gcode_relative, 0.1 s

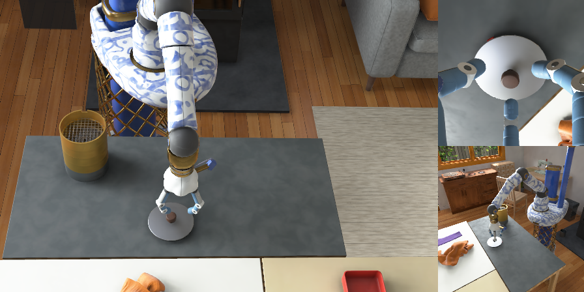R 572 -139 76, -1 -1 -100, 92 -40 0, 56, tips 0 -40 147, 30 17 147, -29 17 147. Base. Camera 1459 -555 1441, -57 33 -75, 43 90 7

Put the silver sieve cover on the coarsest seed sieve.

G91 G1 X0.5 Y0.1 Z-2.6 A0.1 B-0.1 C-0.4 S47.0
